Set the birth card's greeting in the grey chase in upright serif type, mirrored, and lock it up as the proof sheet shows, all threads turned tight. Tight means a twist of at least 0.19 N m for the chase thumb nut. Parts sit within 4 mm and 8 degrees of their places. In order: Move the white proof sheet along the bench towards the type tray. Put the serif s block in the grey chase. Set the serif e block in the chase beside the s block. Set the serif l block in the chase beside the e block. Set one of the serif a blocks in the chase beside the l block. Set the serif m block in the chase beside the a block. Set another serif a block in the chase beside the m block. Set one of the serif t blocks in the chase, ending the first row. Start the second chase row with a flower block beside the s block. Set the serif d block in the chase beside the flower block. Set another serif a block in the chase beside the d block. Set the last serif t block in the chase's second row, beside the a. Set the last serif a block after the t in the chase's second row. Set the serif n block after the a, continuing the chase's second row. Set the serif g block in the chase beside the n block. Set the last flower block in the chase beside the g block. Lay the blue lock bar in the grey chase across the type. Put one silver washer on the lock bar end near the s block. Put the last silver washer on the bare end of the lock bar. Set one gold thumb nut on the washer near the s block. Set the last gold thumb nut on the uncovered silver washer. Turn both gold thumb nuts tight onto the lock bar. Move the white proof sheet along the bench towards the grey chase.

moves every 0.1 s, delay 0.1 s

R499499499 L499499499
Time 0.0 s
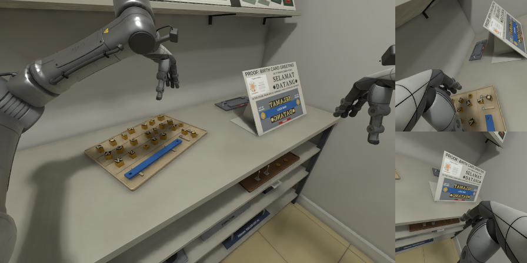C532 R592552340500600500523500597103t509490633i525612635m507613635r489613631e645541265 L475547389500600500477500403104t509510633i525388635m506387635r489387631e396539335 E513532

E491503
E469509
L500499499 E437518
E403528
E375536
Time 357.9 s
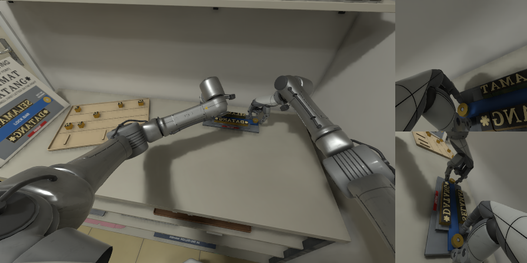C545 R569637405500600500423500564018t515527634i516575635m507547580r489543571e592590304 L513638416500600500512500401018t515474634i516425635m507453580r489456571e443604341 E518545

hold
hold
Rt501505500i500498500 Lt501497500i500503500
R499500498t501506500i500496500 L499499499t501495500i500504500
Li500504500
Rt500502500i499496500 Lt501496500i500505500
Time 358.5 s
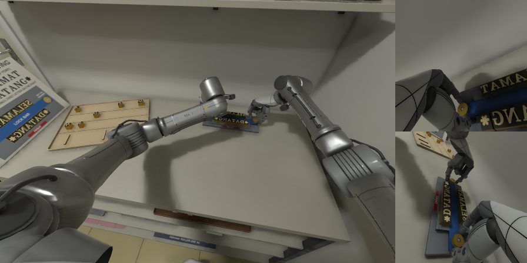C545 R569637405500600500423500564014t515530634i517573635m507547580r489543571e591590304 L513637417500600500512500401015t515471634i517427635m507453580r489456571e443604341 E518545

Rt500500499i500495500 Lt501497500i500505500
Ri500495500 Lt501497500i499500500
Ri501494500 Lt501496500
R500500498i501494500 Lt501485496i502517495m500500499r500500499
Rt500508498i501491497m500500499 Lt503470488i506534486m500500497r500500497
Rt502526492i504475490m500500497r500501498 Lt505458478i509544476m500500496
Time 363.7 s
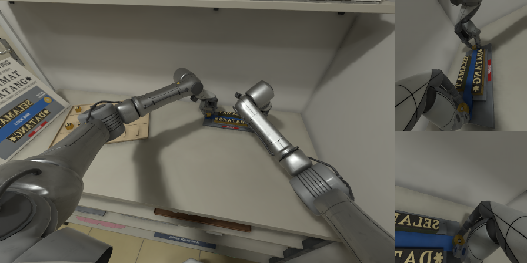C545 R569638405500600500564500577008t516534633i517567635m507549568r489547560e576605301 L512638417500600500408500462007t516464633i516430635m507452568r489453560e427589346 E518545

Rt505541480 L500499499500510500500t503460480
Rt505541479 L500499499500511500500t503461480
Rt505541479 L499499501500510501500t503460479
Rt505541479 L499499502500509501500t503460479i508543476
Rt505541479 L499499502500509501500t503460479
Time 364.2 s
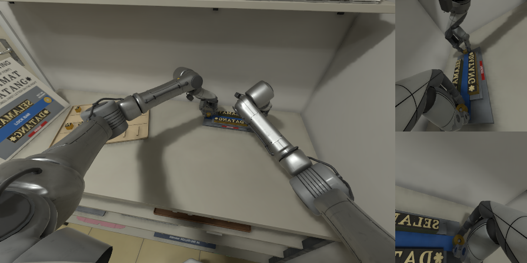C545 R569638406500600500564500577008t516534633i517567635m507549568r489547560e576605301 L512638416500600500402500478005t516464633i518432635m507452568r489453560e429588348 E518545

Rt505541479 L499499502500509500500t503460479
Rt505541480 L499499503500506500500t502461480
Rt505541479 Lt503461480
Rt505541480 Lt503461480
Rt505541479 Lt503461480
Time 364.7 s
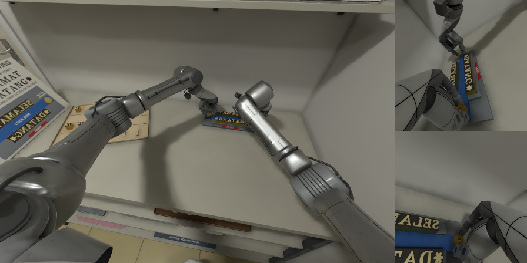C545 R569638406500600500564500577008t516534633i517567635m507549568r489547560e576605302 L512638416500600499401500488005t516463633i517432635m507452568r489453560e432586349 E518545

Rt505541479 Lt501469486i506534484
Rt505541479 L499499501t500489497i502512497
Rt505541479 L499499499t500501500i500499500
Rt505541479
Rt505541480 L499500499i500499500
Rt505541480 Lt500500499i500499500
Rt505541479 Lt500502500i500497500
Rt505541479 Lt499508500i500492500m500501504r500501503
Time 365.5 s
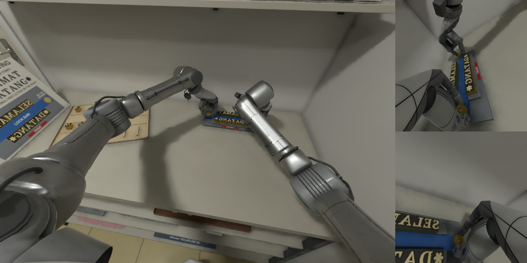C545 R569638405500600500564500577008t516533633i517567635m507549568r489547560e576605301 L512638416500600500401500488009t516466633i517430635m507452568r489453560e431587348 E518545

Rt505541479 Lt498511500i499490500m500501507r500503507
Rt505541480 L500499499t499508500i499489500m500502508r500503507
Rt505541480 Lt499503501i499492501m499500507r500502507
Rt505541479 Li499495501m499500505
Rt505541479 Li500499501r500500503
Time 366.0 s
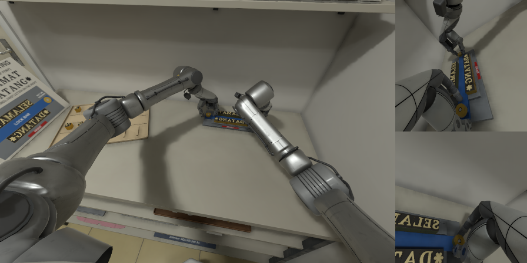C545 R569638405500600500564500577008t516533633i517567635m507549568r489547560e576605301 L512638416500600500401500488024t514476634i516418635m507454577r489456568e431587348 E518545

Rt505541479 Lt500499500m500500502
Rt505541479 Li500501500r500500501
Rt503532487i506467484 Lt500501500i500499500
Rt501512497i502488497 Li500500499
Rt500499500i500501500
hold
Ri500501500 Li500501500
Rt500500499
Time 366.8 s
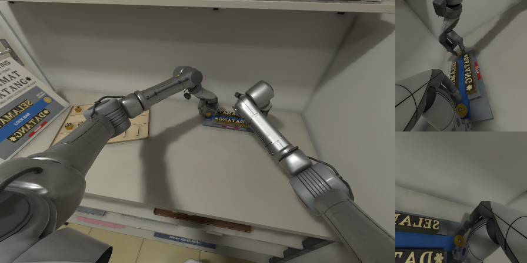C545 R569638405500600500564500577011t515531634i517569635m507549568r489547560e576605301 L512638416500600500401500488025t514477634i516417635m507453580r489456571e431587348 E518545

Rt500498500i500502500
Rt499494500i499506500m500499503r500499503 Li501502501
Ri499507499m500499505r500499506
Rt500497501i500503500m500499506r500499506 Li501503501
Rm500500507r500499506 Li500503500
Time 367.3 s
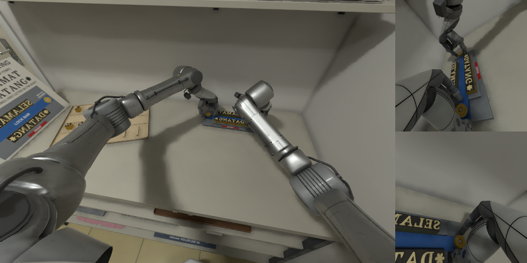C545 R569638405500600500564500577019t515526634i516575635m507548571r489546565e576605301 L512638416500600500401500488025t514477634i517417636m507453580r489456571e431586348 E518545

Ri500499500m500500507r500498505
Rt500501500m500500502
Rm499500502r500499502
R500499498500497500500m499500502 L500498499
R501498498500482500500 L500489498499499501500i500502499
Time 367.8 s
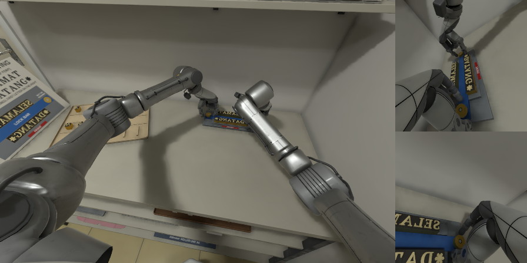C545 R569638405500600500564500577018t515526634i516575635m507547578r489544571e576605301 L512638416500600500401500488024t514477634i516419636m507453580r489456571e431586348 E518545

R502498498500465500500m500500502e531503490 L499477498500496501500e497488504
R503498497500457501500 L497465497501483500500
R502497497500455501500 L494461495501470500500
R500498498501455501500 L490465493500462500500i500501501
R500500499501457501500 L490470494500461500500
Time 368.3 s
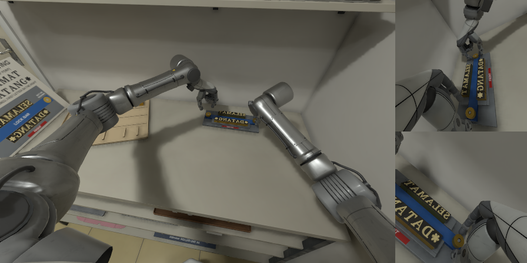C545 R569637405501600499503501600018t515527634i516575635m507547580r489544571e589605297 L510623415499600500409499459023t514477634i517421635m507453580r489456571e423582348 E518545

R501500500501473502500 L493477495501467500500i500501500
L495483496501475500500
L497491497500486500500
R500498498 L499496498500495500500
hold
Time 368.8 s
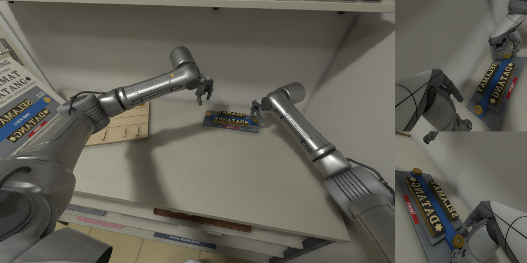C545 R569638405500600500471500596018t515527634i516575635m507547580r489544571e595602296 L507614413500600500436500423023t514477634i517421635m507453580r489456571e417581346 E518545

R500499498500499500500
hold
R500499499500500500500
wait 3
L501499498
hold
hold
